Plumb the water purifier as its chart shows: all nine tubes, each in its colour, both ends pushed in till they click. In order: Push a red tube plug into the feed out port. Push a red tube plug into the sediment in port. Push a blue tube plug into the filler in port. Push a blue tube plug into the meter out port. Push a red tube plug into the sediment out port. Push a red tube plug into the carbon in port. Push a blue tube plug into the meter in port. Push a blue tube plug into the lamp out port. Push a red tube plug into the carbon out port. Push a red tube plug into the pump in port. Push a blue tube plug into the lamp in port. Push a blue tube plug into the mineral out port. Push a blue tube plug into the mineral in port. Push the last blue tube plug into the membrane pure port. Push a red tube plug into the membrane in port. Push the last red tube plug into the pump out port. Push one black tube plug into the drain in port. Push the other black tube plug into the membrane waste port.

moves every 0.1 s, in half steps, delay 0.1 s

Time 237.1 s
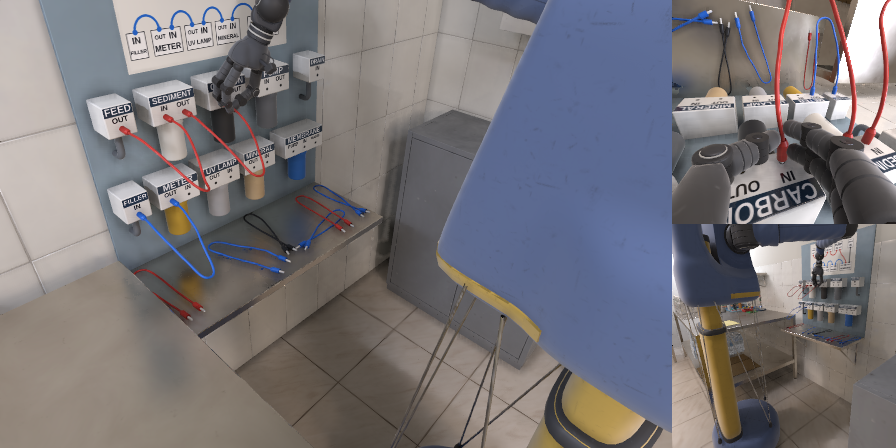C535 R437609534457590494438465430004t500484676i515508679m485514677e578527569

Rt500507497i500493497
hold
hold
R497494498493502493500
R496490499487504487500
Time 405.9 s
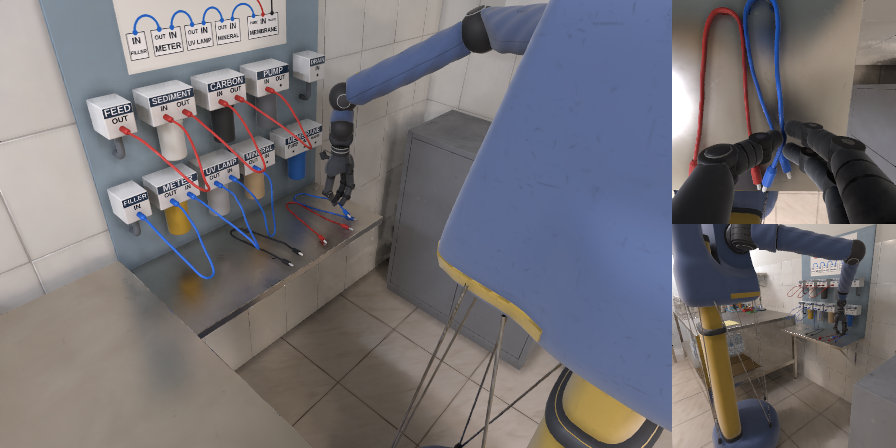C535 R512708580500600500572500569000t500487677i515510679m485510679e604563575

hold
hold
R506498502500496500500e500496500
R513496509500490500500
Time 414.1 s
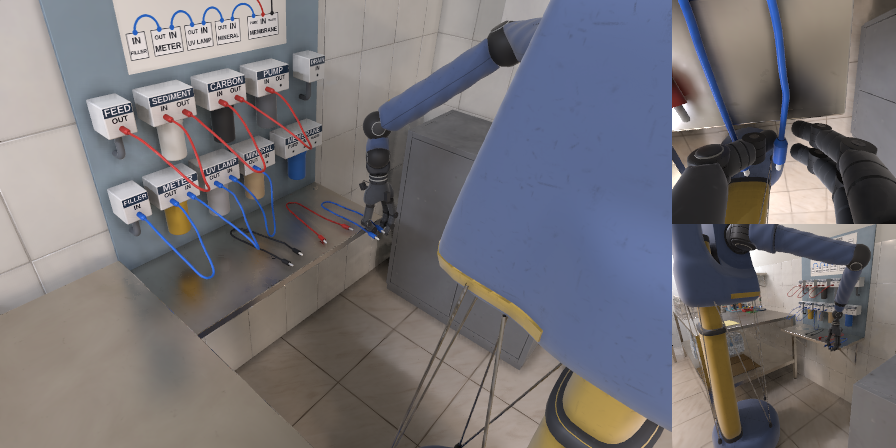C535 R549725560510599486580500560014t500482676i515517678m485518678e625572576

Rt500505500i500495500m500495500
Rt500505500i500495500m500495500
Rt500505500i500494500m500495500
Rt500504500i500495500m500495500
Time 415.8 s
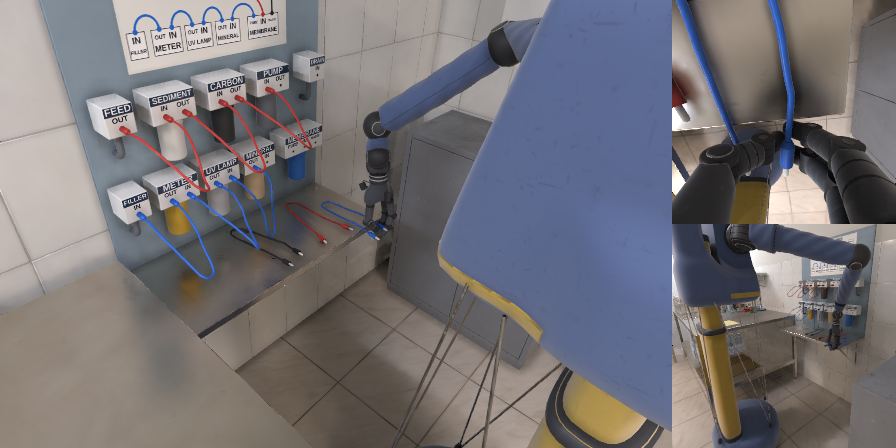C535 R549725560510599486580500560000t500489676i515510678m485511677e625572576

Rm500510501
Rt500496500m500504500
Ri500502500
hold
hold
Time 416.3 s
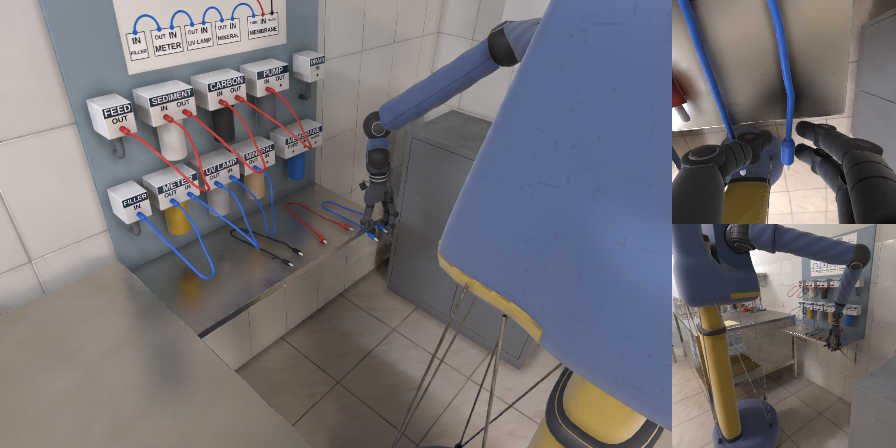C535 R549725560510599486580500560027t500475677i515524678m485524678e625572576

hold
R502488501502498501500
R501478503503496502500
R502474504503494502500
R503476502502494501500
R502484501
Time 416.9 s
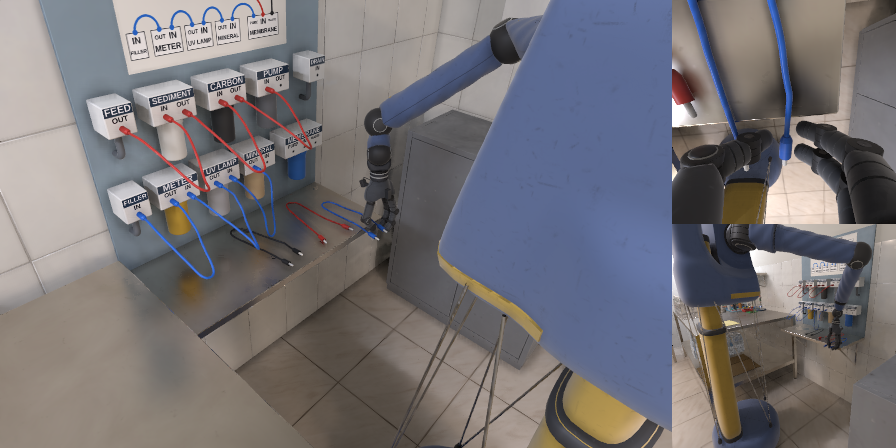C535 R549722561509599488579500562027t500475677i515524678m485524678e626570576

hold
hold
Rt500504500i500496500m500496500
R501496498502500501500t500505500i500495500m500495500
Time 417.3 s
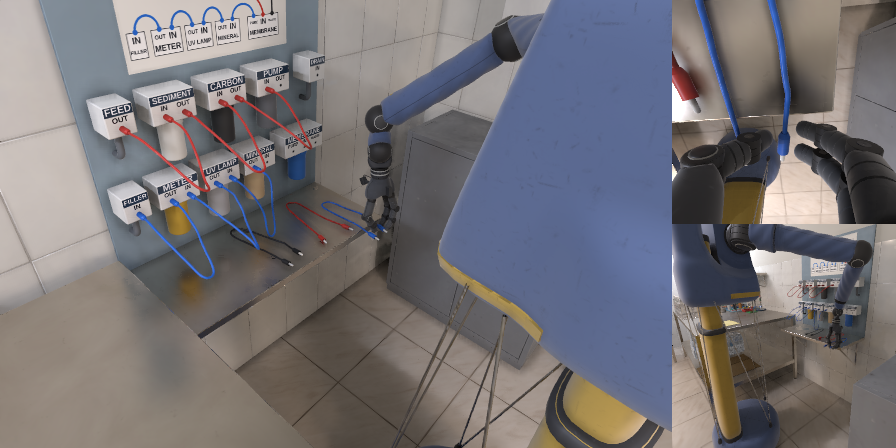C535 R549721562509599488578500563027t500475677i515524678m485524678e627569576

Rt500505500i500495500m500495500
Rt500505500i500495500m500495500
Rt500505500i500495500m500495500
Rt500505500i500495500m500495500
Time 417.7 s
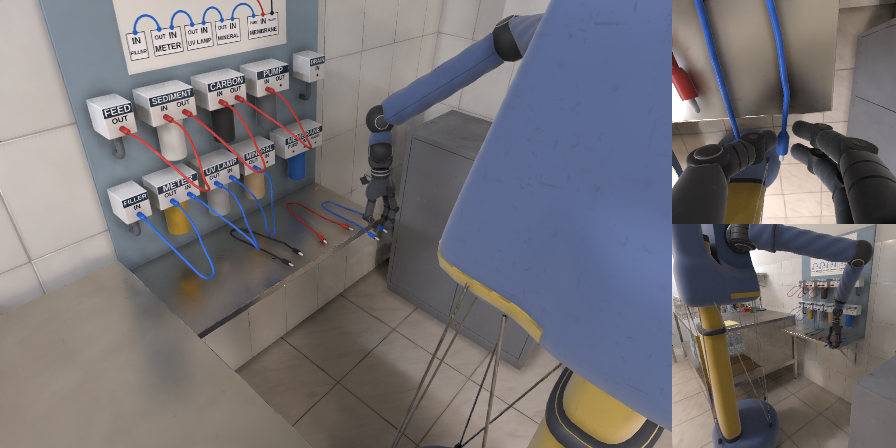C535 R549721562509599489578500563014t500481677i515518678m485518678e627569577

Rt500501500i500495500m500498500
Rt500499500i500495500m500500499
Ri500494500
Ri500494500
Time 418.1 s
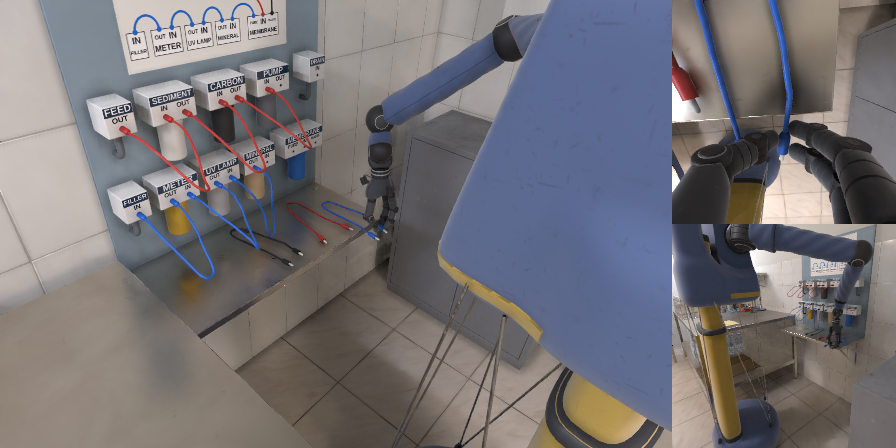C535 R549721562509599489578500563011t500482677i515513679m485517678e627569576

Rt500504499i500498499m500497500
Rt500508497i500496497m500495499
Rt500512496i500494496m500492498
Rt500511496i500493497
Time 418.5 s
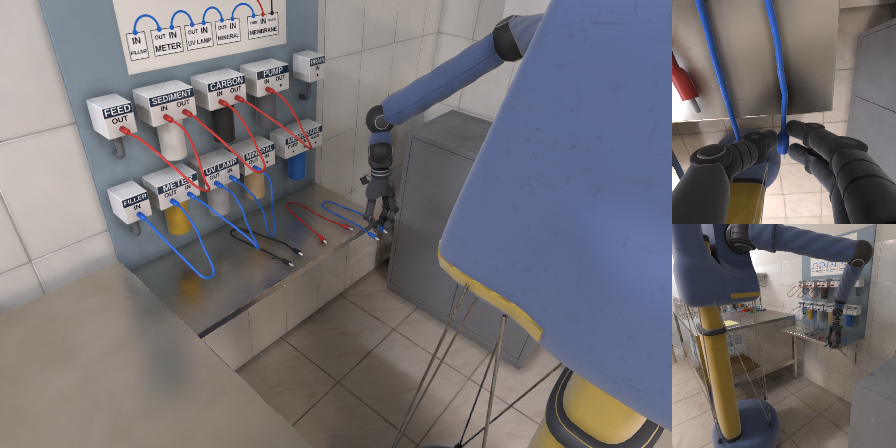C535 R549721562509599489578500563009t500482677i515512679m485515678e627569577

Rt500509497i500494498m500494498
Rt500508497
hold
hold
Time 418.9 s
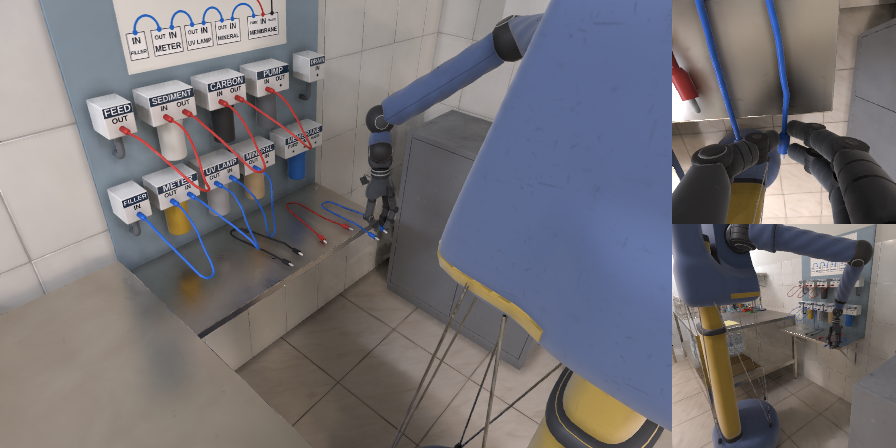C535 R549721562509599489578500563008t500484677i515512678m485515678e627569577

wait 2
R507488490500506500500t500510496i500492497m500492498
R516474480501516498500t500511495i500491496m500492497e522488503
R533454465504530498500e547480505
R547438452506542499500e572474505
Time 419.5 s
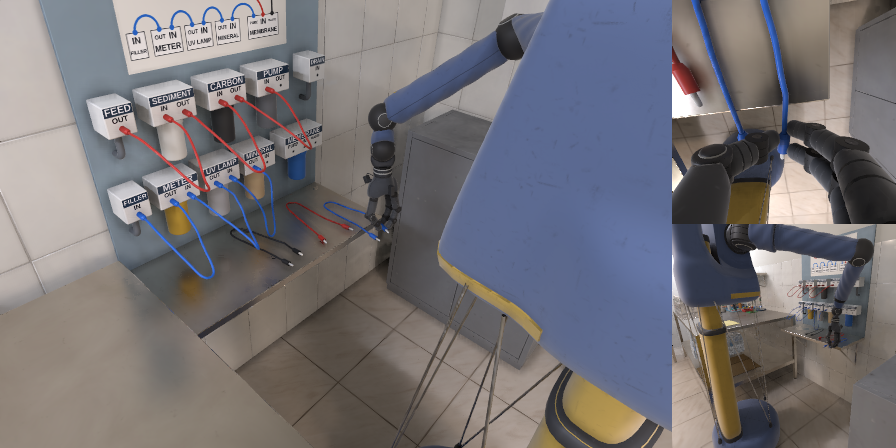C535 R552716558508599489584499554007t500484676i515512678m485515678e632566577

R560422437506554499500t500512495i500490496m500491496
R560410429504562498500t500513495i500489496
R550408425502568497500t500515494i500488495m500489496
R536406425501572498500
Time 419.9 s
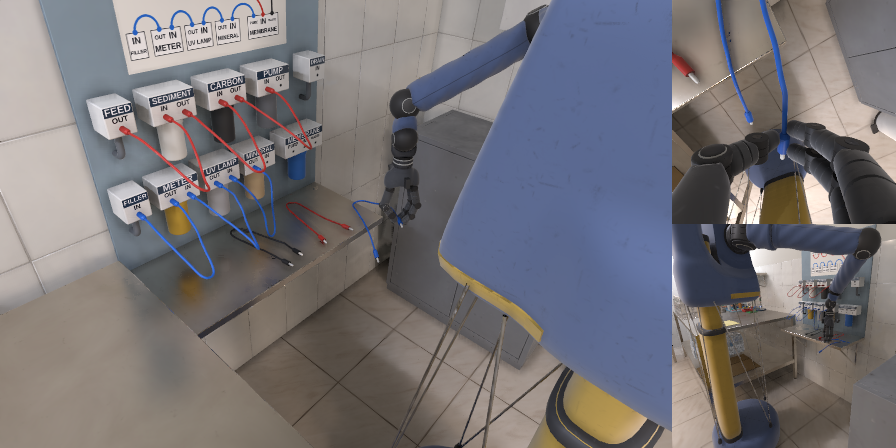C535 R563701547505599491598497520007t500484676i515512678m485515678e647562577

R517406425499576497500
R500410428497578498500e527472499
R477420431494578498500
R457432432491580499500
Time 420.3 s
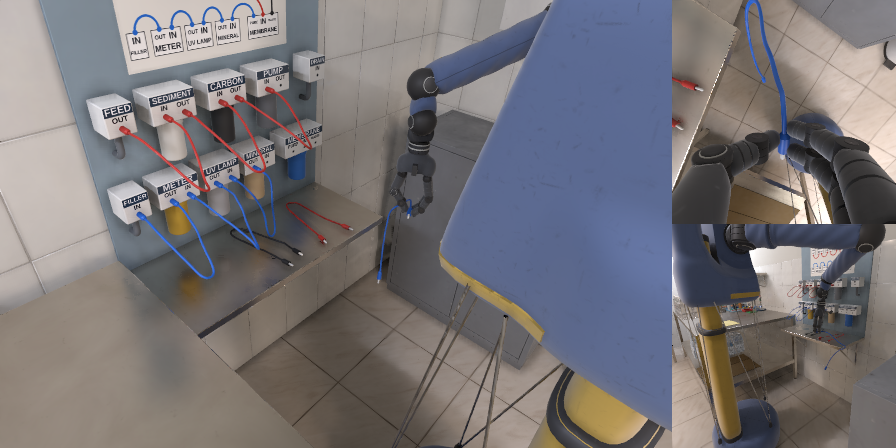C535 R565682532499599489594497465006t500484676i515512678m485515678e658557577

R434448436486580500500
R416460439482580502500
R404468442481580504500e463514504
R397472445481580507500e460516502
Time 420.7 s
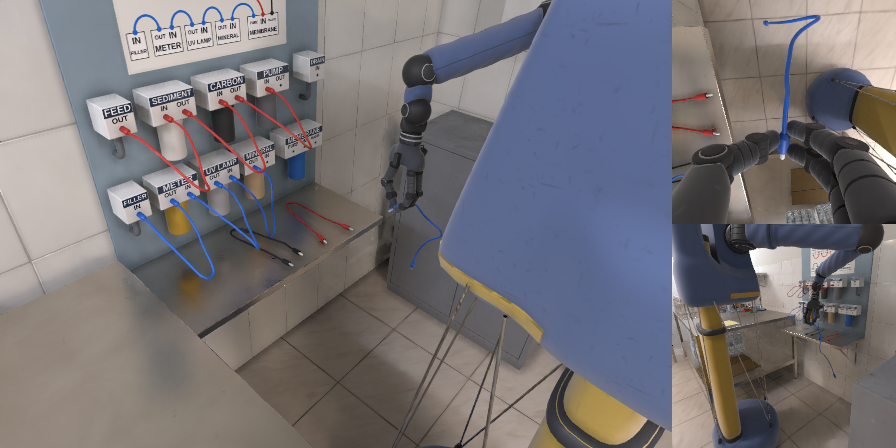C535 R548671518489598482553490416006t500484676i515512678m485515678e650557578

R397476457481576507500
R398480472481572507500
R398484504483562508500
R396488533483554508500e479516498
